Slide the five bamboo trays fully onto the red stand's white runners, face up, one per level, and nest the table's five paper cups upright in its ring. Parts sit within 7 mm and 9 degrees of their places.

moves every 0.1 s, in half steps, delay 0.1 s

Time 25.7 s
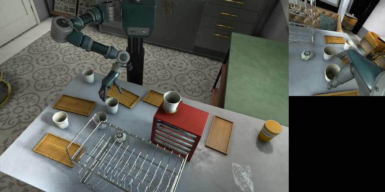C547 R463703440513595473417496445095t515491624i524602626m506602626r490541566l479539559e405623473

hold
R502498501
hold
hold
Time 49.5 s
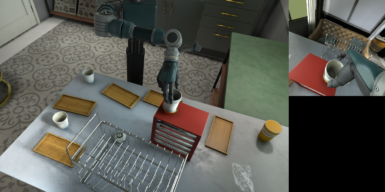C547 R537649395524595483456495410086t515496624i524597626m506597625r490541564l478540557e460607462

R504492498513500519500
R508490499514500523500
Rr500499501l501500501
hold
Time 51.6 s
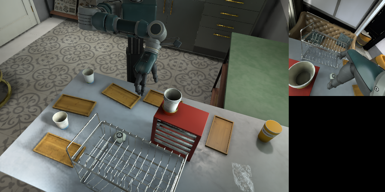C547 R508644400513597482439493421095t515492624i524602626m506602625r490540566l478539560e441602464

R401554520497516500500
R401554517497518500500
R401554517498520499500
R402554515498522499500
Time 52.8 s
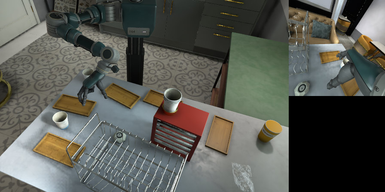C547 R446676407505596474411493455095t515492624i524602626m506602625r490540566l478539560e398619478

R396544510498520499500
R396544510497520497500
R397544512497520497500
R397548512498520499500
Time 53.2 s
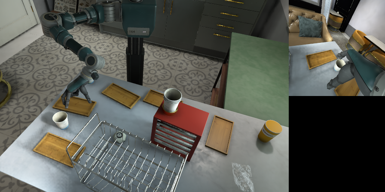C547 R424686409503596471405493469095t515492624i524602626m506602625r490540566l478539560e388624487

R401550510498520499500
R410558509497522497500e482516527
R424560508496524499500e488516514
R449552506497520500500
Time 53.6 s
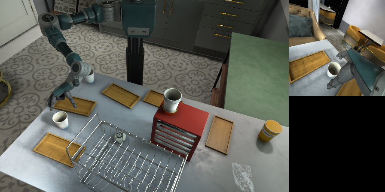C547 R404696411500595470402495483095t515492624i524602626m506602625r490540566l478539560e382628494

R475540505498516499500
R492522503
R500508503
hold
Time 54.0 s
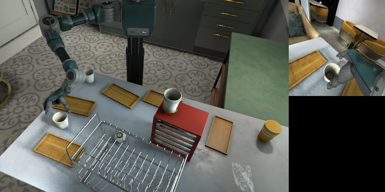C547 R397705411498595469400496494095t515492624i524602626m506602625r490540566l478539560e382631494

hold
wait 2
R504498501
hold
hold
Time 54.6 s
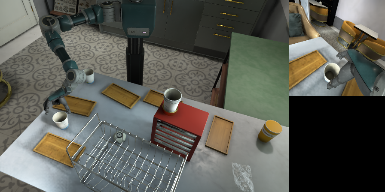C547 R397705411497595469400495494095t515492624i524602626m506602625r490540566l478539560e382631494

hold
R502510501499500502500
R500524500
R500538500
R500540500
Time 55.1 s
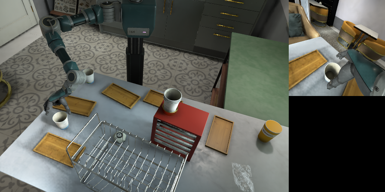C547 R397708411497595469400495494095t515492624i524602626m506602625r490540566l478539560e383632493

R502538501
R500528503
R503516503
R503504503
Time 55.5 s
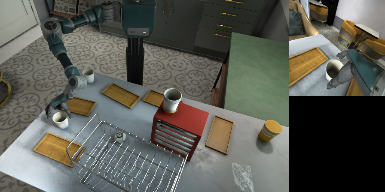C547 R396715411497595469400495494095t515492624i524602626m506602625r490540566l478539560e384635492

hold
hold
Rt500506500i500496500m500494500
Rt500511500i500490500m500488500
Rt500511500i500489500m500487500
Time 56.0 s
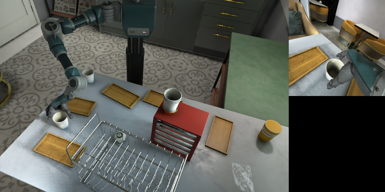C547 R397716411497595468400495494093t515493624i523601626m506601625r490540566l478539560e384635492

Rt500511499i500490499m500488500
Rt500510500i500490500m500495501
Rt500501500i500501500m500495500
Rt500505500i500500501m500498500l501500499
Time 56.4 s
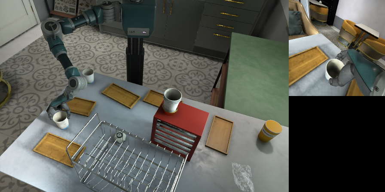C547 R397716411497595468400495494068t515505624i524589625m506587625r490540566l478539560e384635492

Rt501508500i500498500m500497499r500500497l501500497
R502496501
R502490501m500496500r500500497
R502482501t500506500i500497500m500496500r500500497l500500497
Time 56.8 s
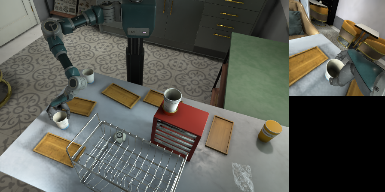C547 R397716411497595468400495494066t515507624i524589626m506587625r490540564l479539557e384635492

R503476503r500500497
R503464503r500500497
R502450504r500501498l500501498
R500446503t500507500i499496500m500495499
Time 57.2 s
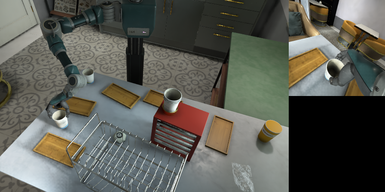C547 R397712411497595468400495494065t515507624i524588625m506586625r490540561l479539555e384634493

R503452503
R503468503t500507500r499501499l500501499
hold
hold
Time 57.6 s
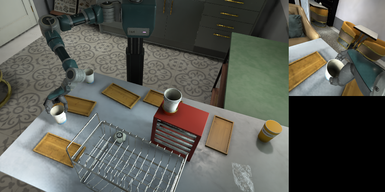C547 R397702411497595468400495494064t515508624i523587625m506585625r490541559l478540553e382631495

hold
R518488500500498500500
R537474497500494500500
R562456493497490500500
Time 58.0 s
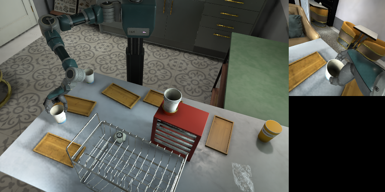C547 R397702411497595469400495494063t515509624i523587625m506585625r490541559l478541553e382630494

R579448492499488502500
R592440492500486500500
R596436490500486500500e530472465
R596434490500486500500t499507500i501496500m500495500r500501499e534466464
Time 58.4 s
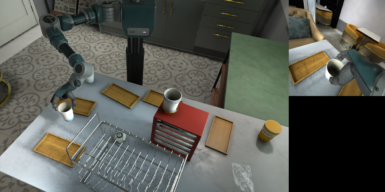C547 R411692409499595468401495486062t515509624i523587625m506585625r490541559l478541553e386627490

R596432490500484500500
R596432490501482498500
R594432492501482498500
R596432490500482500500
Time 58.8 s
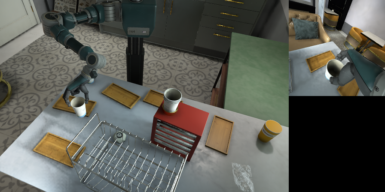C547 R430679406503595468403495475061t514509624i524586625m507584625r490542558l478541552e392621483

R594432492500480500500
R594430492500478500500t501506500
R593430493500478500500
R593430493500476500500
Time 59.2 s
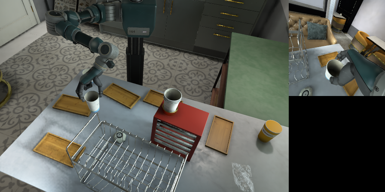C547 R449666404508595469407495462060t514510624i524586625m507584625r490542558l478541552e401615477

R593430493501474498500
R593430493501474498500
R594430492500474500500
R596434493500474500500
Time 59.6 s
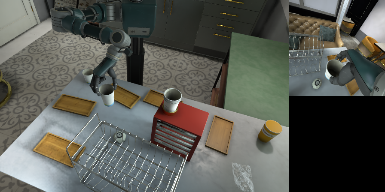C547 R468652402513595472415496447060t515510624i524586625m507583625r490542558l478541552e411608472

R599436493500474500500
R600440494500476500500t502506500i499498500
R602442493500478500500
R603444491500480500500
